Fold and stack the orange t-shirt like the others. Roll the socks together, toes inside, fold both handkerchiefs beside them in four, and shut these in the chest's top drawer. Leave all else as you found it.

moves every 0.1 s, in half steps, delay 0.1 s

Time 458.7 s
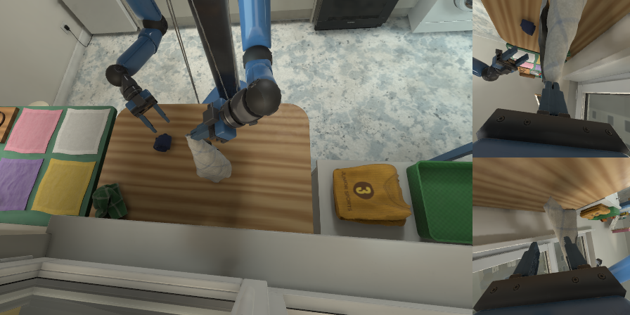C570 R414666340559541430576500565049e398657457 L458631313418557492510500400002e504642384

R503502501 L500498500500498500500
R504504500497502499500 L499498498500494500500
R509508500496506497500 L498498501500490500500
R516510501494508496500 L498498501500486500500
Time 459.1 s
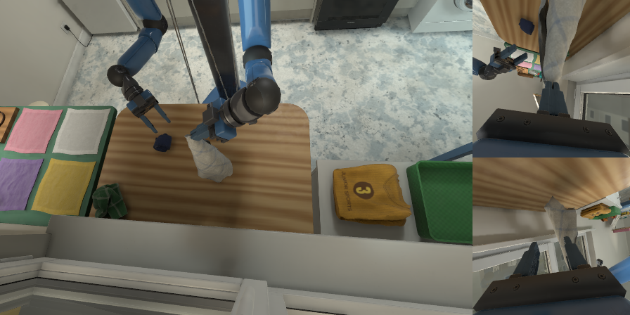C570 R415667340559540429577500564049e398657458 L457631313419557490513500401002e504642384

R519514502494508496500 L498498501500480500500
R521516502494508496500 L498498501500478500500
R522514500491510496500 L497496499500478500500
R522516500491510496500 L499498498500478500500
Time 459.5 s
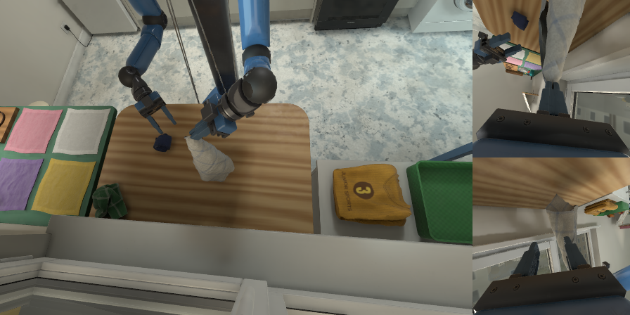C570 R420670340555534424581501559049e397656463 L457631313421557478527500404002e503645389

R521516501491510496500 L500498500500476500500
R521516502491510496497 L500498500500476500500
R523516502491510496500 L500498500500478500500
R523516502493510495500 L498498501500478500500
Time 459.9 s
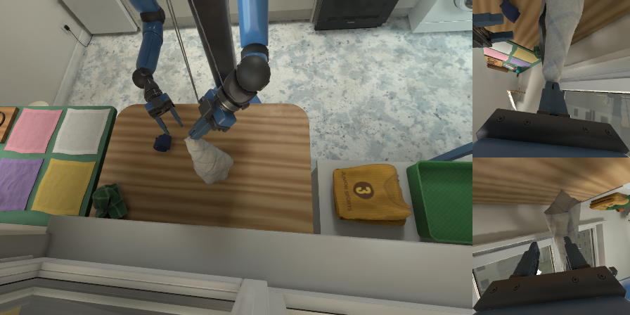C570 R424674340550527418585502552047e395655468 L457630313426557464544500410002e502648394

R523516502493510495500 L500498500500478500500
R521516501493512495500 L500498500500478500500
R521516501491510496500 L500496500498476501500
R522516500491510496500 L500498500500476500500
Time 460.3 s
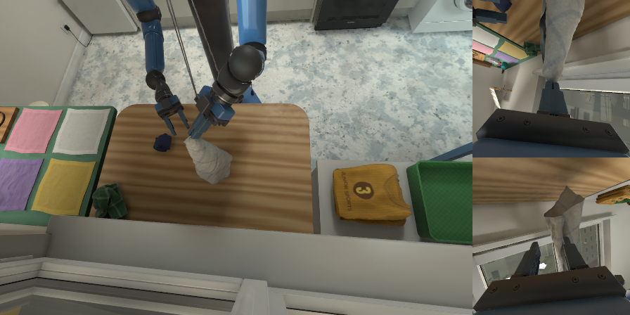C570 R429677340543520412589502545046e391654470 L457630312434557452559500419002e500650398

R522516500491510496500 L500498500500478500500
R523514502492510497500 L500498500500478500500
R522516500494510496500 L501498502500476500500
R522516500493510495500 L501498502500476500500
